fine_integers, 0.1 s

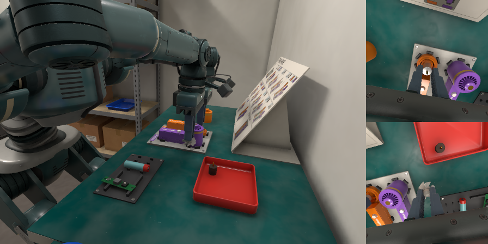R 422 7 879, 0 -1 -100, -1 -100 1, 13. L 424 169 860, -1 -1 -100, -1 -100 1, 19. Base. Camera 529 -477 1114, -23 90 -37, 96 27 4
42204,741,87930,31317,-86,-63,1312,42372,16920,86013,31363,-80,-102,1874,0,0,0

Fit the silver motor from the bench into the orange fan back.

42199,738,87930,31321,-88,-38,1132,42291,16845,85613,31371,-80,91,1463,-12,3,0
